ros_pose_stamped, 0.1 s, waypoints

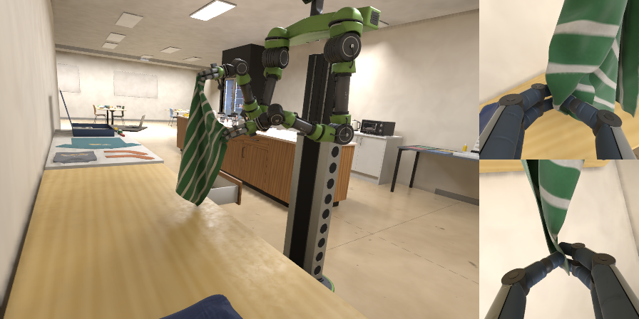R 595 -129 1413, 89 38 -26, -33 92 21, 0, tips 0 -1 140, 12 7 146, -12 5 145. L 539 38 1165, 93 -16 -34, -31 -84 -44, 0, tips 0 7 142, 12 -8 144, -12 -9 145. Base. Camera 1131 1012 1309, -56 -81 -21, -83 55 7
right_pose: {position: {x: 0.5953, y: -0.1286, z: 1.4135}, orientation: {x: -0.076, y: 0.791, z: 0.186, w: 0.578}}
right_gripper: {position: 0.0000}
right_thumb: {thumb_x: 0.0000, thumb_y: -0.0008, thumb_z: 0.1403}
right_index: {index_x: 0.0115, index_y: 0.0065, index_z: 0.1456}
right_middle: {middle_x: -0.0115, middle_y: 0.0049, middle_z: 0.1446}
left_pose: {position: {x: 0.5385, y: 0.0376, z: 1.1655}, orientation: {x: -0.775, y: 0.265, z: -0.567, w: 0.089}}
left_gripper: {position: 0.0000}
left_thumb: {thumb_x: 0.0000, thumb_y: 0.0070, thumb_z: 0.1417}
left_index: {index_x: 0.0115, index_y: -0.0078, index_z: 0.1439}
left_middle: {middle_x: -0.0115, middle_y: -0.0089, middle_z: 0.1447}
base: {forward: 0.0000, left: 0.0000, turn_left: 0.000}

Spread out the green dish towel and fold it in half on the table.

right_pose: {position: {x: 0.5922, y: -0.1331, z: 1.4076}, orientation: {x: -0.017, y: 0.787, z: 0.204, w: 0.583}}
right_thumb: {thumb_x: 0.0000, thumb_y: 0.0154, thumb_z: 0.1304}
right_index: {index_x: 0.0115, index_y: -0.0115, index_z: 0.1356}
right_middle: {middle_x: -0.0115, middle_y: -0.0099, middle_z: 0.1360}
left_pose: {position: {x: 0.5419, y: 0.0533, z: 1.1757}, orientation: {x: -0.757, y: 0.295, z: -0.570, w: 0.124}}
left_thumb: {thumb_x: 0.0000, thumb_y: -0.0119, thumb_z: 0.1308}
left_index: {index_x: 0.0115, index_y: 0.0069, index_z: 0.1369}
left_middle: {middle_x: -0.0115, middle_y: 0.0077, middle_z: 0.1372}
base: {forward: -0.0001, left: 0.0000, turn_left: 0.001}
